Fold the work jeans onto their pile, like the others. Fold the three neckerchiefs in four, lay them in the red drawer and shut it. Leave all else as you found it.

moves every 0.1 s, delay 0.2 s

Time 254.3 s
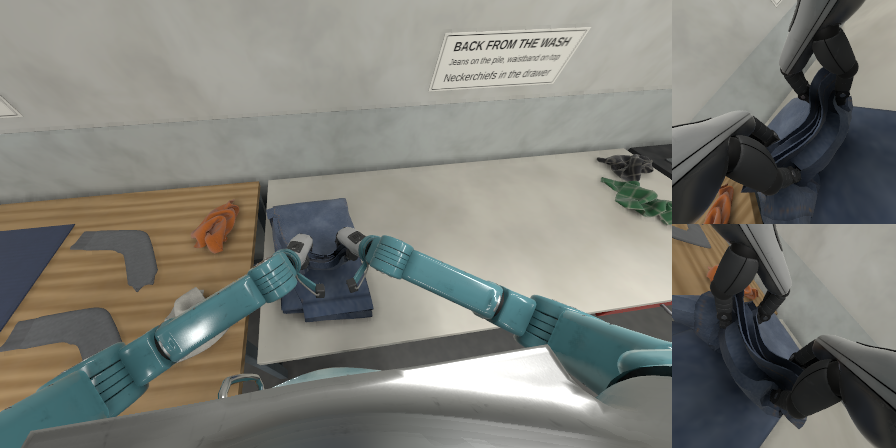C552 R507643334494598517450483585005t515540623i522559625m504561625e587601272 L479643329500598517483517403007t516464624i520441625m504442625e414603256 E492552

R505520482500499500500 L505520480
R504518483 L505518482
R504515486500499500500 L504515485e502503492
R503511490 L504511489e501502495
R502507494 L502507492499500500500e501501497
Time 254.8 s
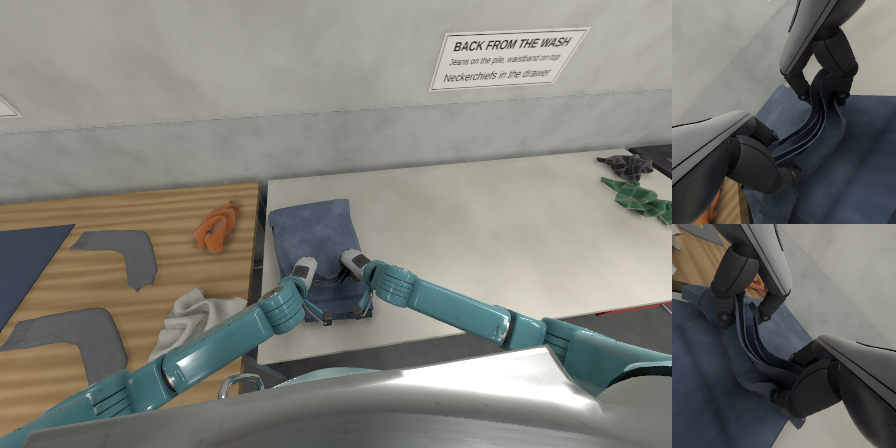C552 R509654325494598517448482584005t515540623i522559625m504561625e590603264 L481653319500598518485517403007t517464624i520441626m504442624e415607247 E492552

L501505495
hold
hold
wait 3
R501499498 L501501497
R501496499 L501498497
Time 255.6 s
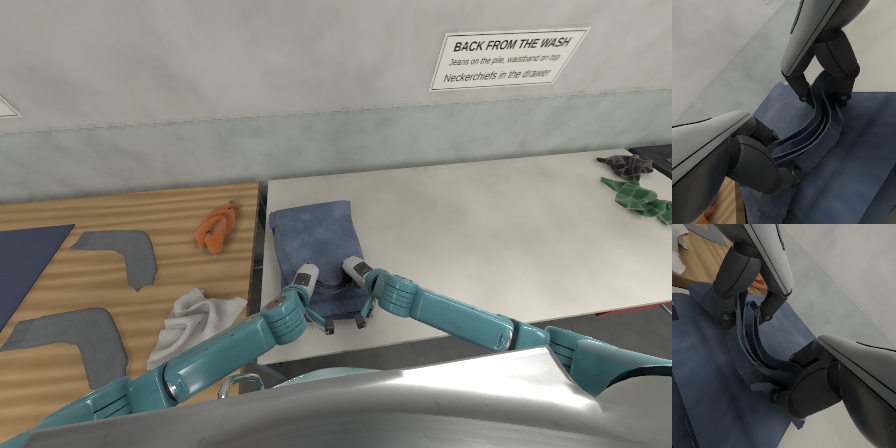C552 R510657322493598518448481583005t515540623i522560625m504560625e591603261 L482656317500598519485518403008t517464624i520441626m504442624e416607246 E492552

R500493499 L500495497
R500491499 L500493498
R500493499 L500494499499500500500
R500496499 L501496499
R501498497 L501498497
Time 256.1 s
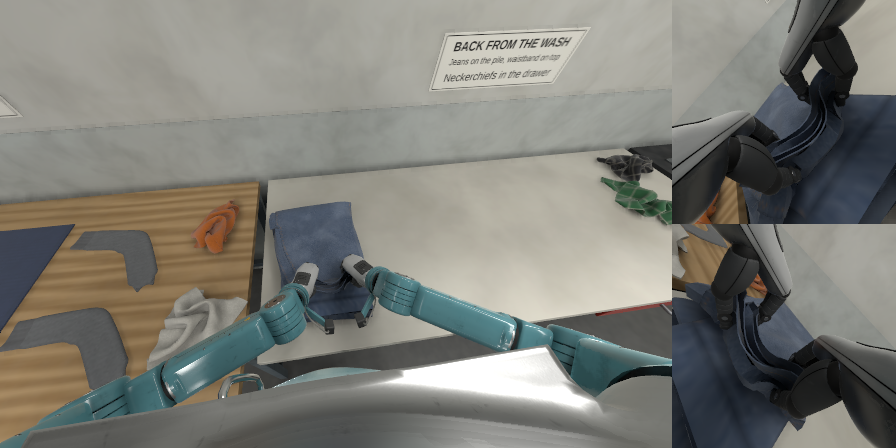C552 R510654322494598517448482583005t515540623i522560625m504560625e592603262 L482653316500598518485517403007t517464624i520441626m504442624e415607246 E492552

R501499495 L501499494
R501500492 L501500491
R502500491 L502500490
R502500490 L502500489
R502499489 L502501489
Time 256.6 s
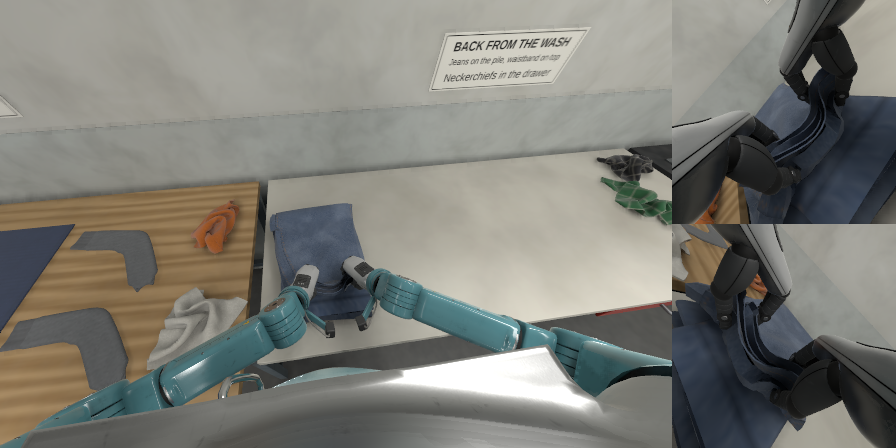C552 R510653319494598517448482583005t515540623i522560625m504560625e593603260 L483653313499598518485517403007t517464624i520441626m504442624e415608244 E492552

R501499490 L502501491
R501500493 L502501493
R500500496 L501500495
R500500498
hold
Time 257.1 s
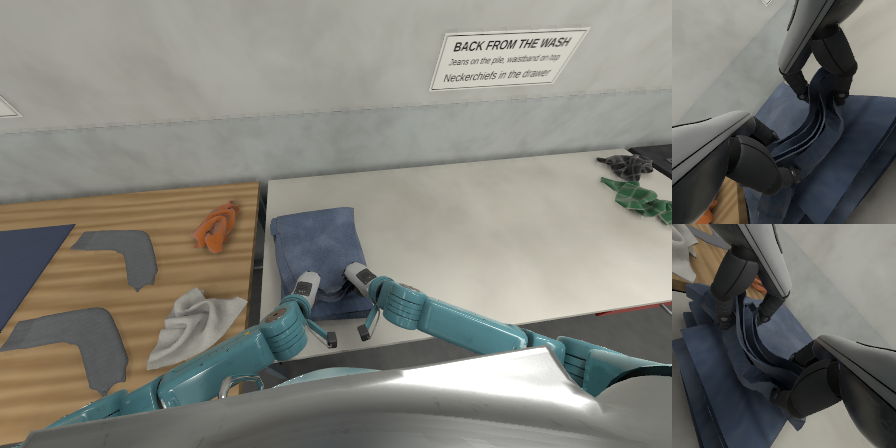C552 R511653315494598517448482584005t515540623i522560625m504560625e594603257 L484653309500598518485517403007t517464624i520441626m504442624e415608242 E492552

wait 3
R500499500499501500500 L500500499499499500500t502472488i500519492m501508497
R500499499498501500500t503522491i498482493m500492497 L500500499498498500500t501474489i500518493
R500499499498502500500t502517493i498486494m500494497 L501500499497498500500t501480493i500514495m501506498
R500500499498503500500t502515494i499487495m500494498 L501500499497498499500t499492497i499505498m500501499
R500500499497503499500t502511496i499490496m500496498 L500500499497498499500t498501499i499499499m500498500
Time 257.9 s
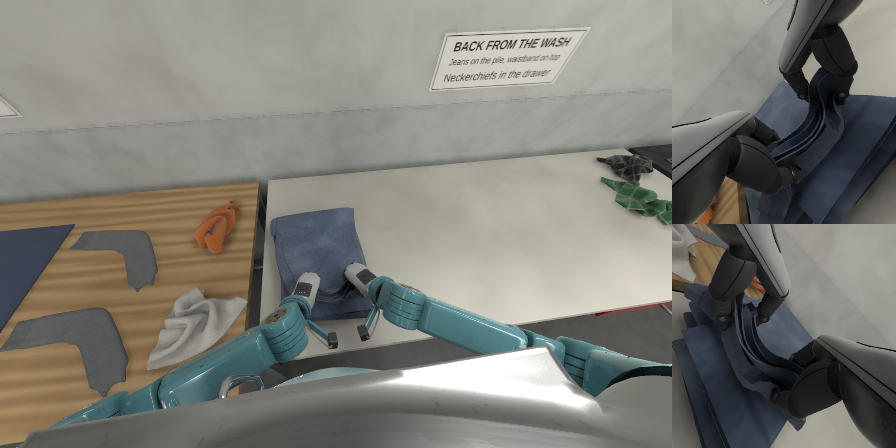C552 R511653315494599516449483584005t515540623i522560625m504560625e594603257 L483653309499599517487516402008t517465624i521441626m504442625e416609242 E492552

R500500499497503499500t501500500i500497499m500499500 L500500498497498499500i500499500m500498501
R500500499497503500500t500492501i500502500m500502500 L501499499497498500500t498502500i500497500m500496501
R500500499497504500500 L501499500497497500500t499501499m500496500
R500500500497504499500t501491500i500505500m500505500 L500500500498497500500t499503499i500497499m500494500
R500499500498503499500t501495500i500503500m500502500 L500500500498497499500t499501499i500499499m500496500
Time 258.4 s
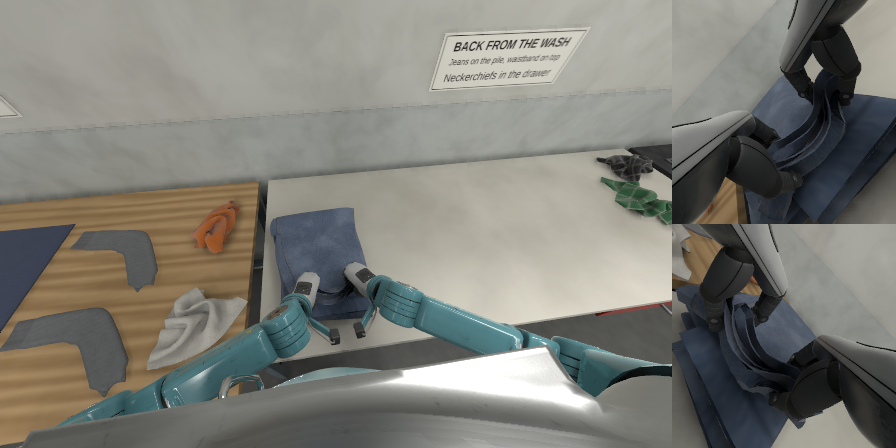C552 R511653315495599512453488587011t515535624i521561625m504561625e592604258 L484653309500599512491512401017t515470625i521437626m504439626e417609242 E492552

R500499500498502500500t501493500i500506500m500504500 L500500500497498499500t499504499i500496499m500494500e501499504
R501500500498502500500i500503500 L500500500497498500500t500504500i500495500m500497500
R501500500498502499500t500495500m500503500 Lt500504500i500496500
R500500500499502499500 L500500500499499500500i500499500m500501500
R499500500499501500500t500501500 Lt501497500i500501500
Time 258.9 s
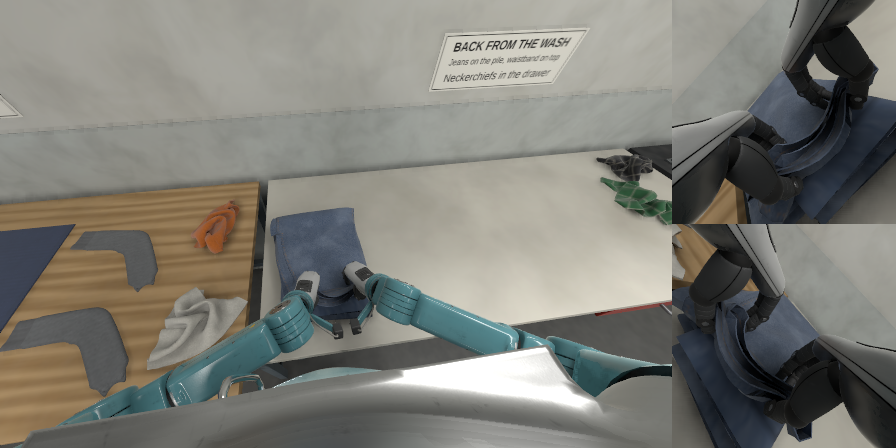C551 R511653314496600507458492590028t515524624i521568625m504567625e590604258 L484653308500600507495507400028t514475624i521432625m504431625e419609243 E492552

Rt500503500 Lt501490498i500505499m500503499
Lt502484496i500509498m500504498
Lt502485496i500509498m500504498
Lt501492498i500505499m500503499
Rt500501500 Lt500498500i500501500m500501500
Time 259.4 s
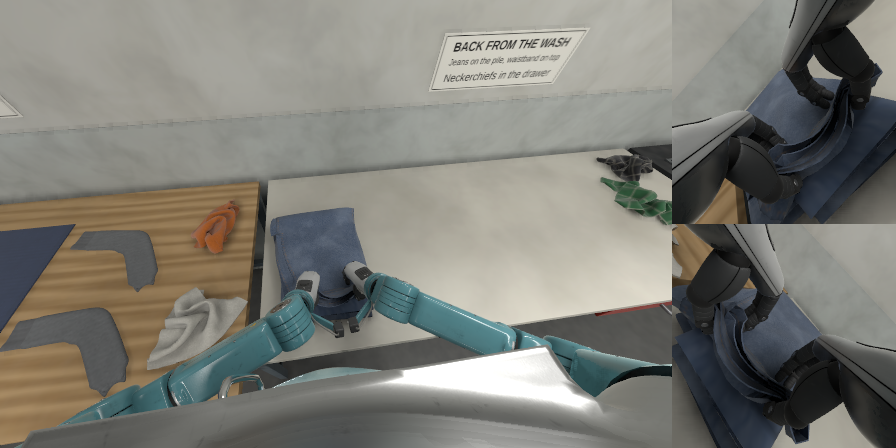C551 R511653314497600506459493591029t515524624i521568625m504568625e589605258 L484653308500600506496506400016t516467622i521436624m504434624e419609243 E492552

Lt500501501i499500500m500500501
Rt500502500 Lt500502501
Lt500502501i500499501
Lt500502501 B499500500
Lt500502501 B491500500
B477500500
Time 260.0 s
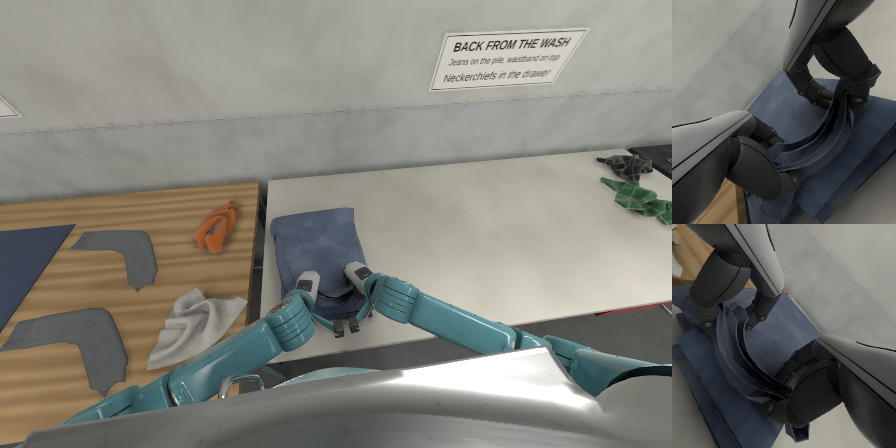C551 R511653314497600506459493591027t515526624i521568625m504568625e589605258 L484653308500600506496506400019t515469623i521435625m504435625e419609243 E492552

Rt499500500 B464500501
B461500501
Rt500499500 Lm500501500 B468500501
Lt500503500i500499500m500498500 B484500500
Lt500504500i500497500m500497500
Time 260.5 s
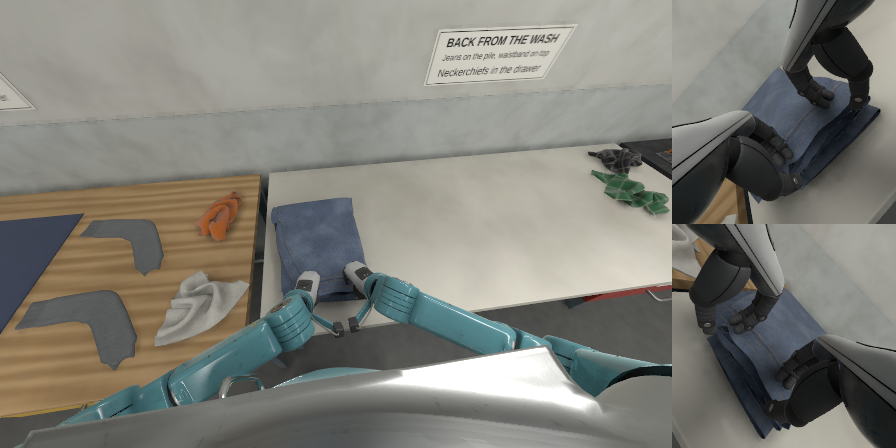C551 R511653315497600506459493591027t515526624i521568626m504568625e589605261 L484653309500600507496507400021t515470624i521434625m504435625e419609247 E492552

B501500500
hold
Lm500499501
hold
hold
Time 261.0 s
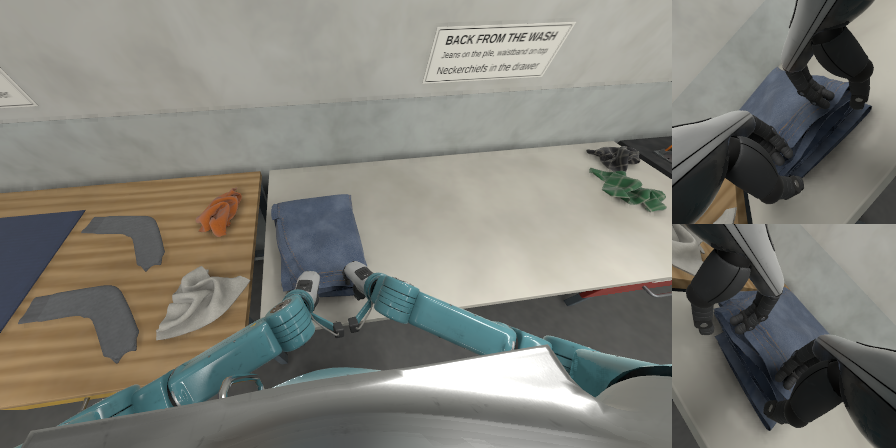C551 R511653314497600506459493591028t515525624i521568625m504568625e589605258 L484653308500600506496506400027t515474624i521432625m504432625e419609244 E492552

hold
hold
hold
hold
hold
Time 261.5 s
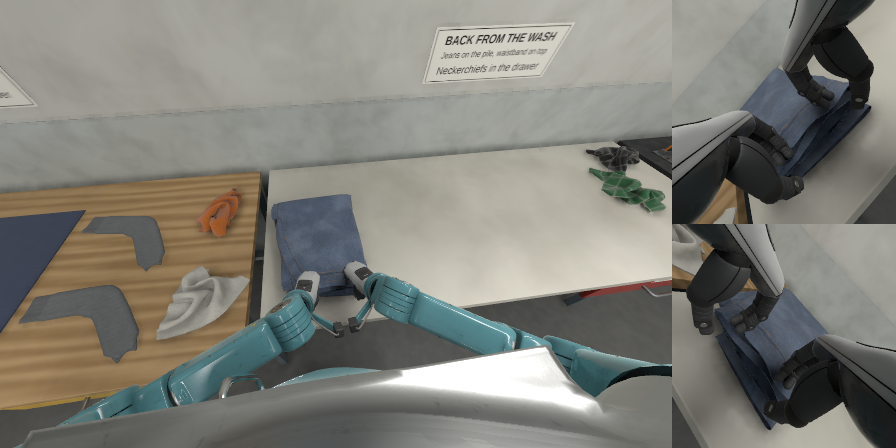C551 R511653314497600506459493591028t515525624i521568625m504568625e589605258 L484653308500600506496506400027t515474624i521432625m504432626e419609244 E492552

hold
hold
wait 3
R502496500499502500500t500499500i500502500m500501500 L499496500499499500500t500502500i500499500m500499500
R504491500499503499500t500498500i500503500m500503500 L497491500498498500500t500503500i500497500m500497500
R506487501498505499500t500497500i500503500m500503500 L494486500498496500500t500503500
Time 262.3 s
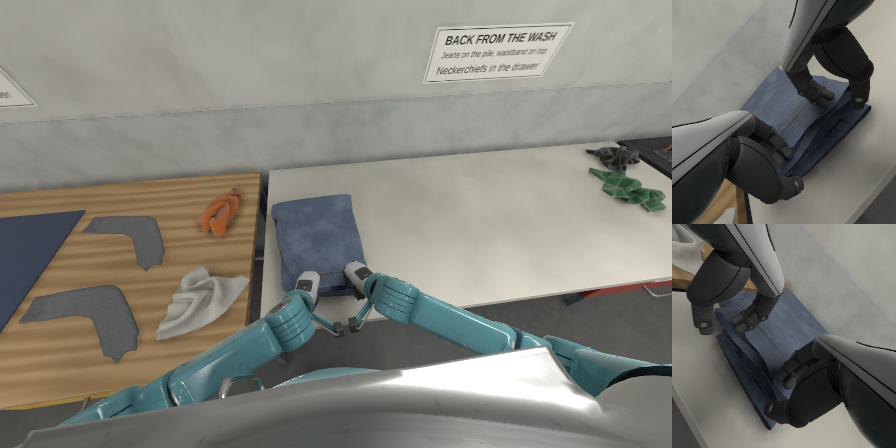C551 R511653314497600506460494591028t515525624i521568625m504568625e589605258 L484653308500600506496506400028t515474624i521432625m504432626e419609244 E492552

R508484501498506499500t500498500 L492484500498496500500t500503500
R509482501497507499500t500497500i500503500m500503500 L490483500497495500500t500503500i500497500m500497500
R510482501497506499500i500502500 L488482501497495500500
R512481502498506499500t500496500i500504500m500504500 L487481501498496500500t500504500i500496500m500496500
R513481503499506499500t500498500i500502500m500502500 L486481501499497500500t500503500i500498500m500498500
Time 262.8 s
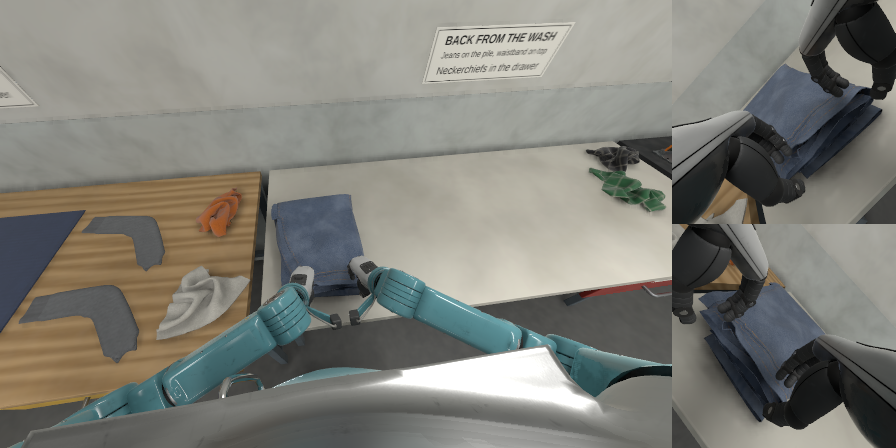C551 R515646314499600502468497595034t515522624i521572626m504572625e590605259 L480646308500600503503503400035t515478624i521428625m504428626e419609244 E492552

R514480506499506499500t500495500i500504500m500504500 L484481503499497500500t500505500i500496500m500496500
R515480510499505499500t500498500i500502500m500502500 L482480507t500502500i500498500m500498500
R516480514500505500500t500495500i500505500m500505500 L480480511500498500500t500504500i500496500m500496500e487493510
R517480518500505500500t500498500i500502500m500502500 L478480514500498500500t501502500i500498500m500498500
R519480522500505500500t500495500i500505500m500505500 L475479518500498500500t501505500i500495500m500495500
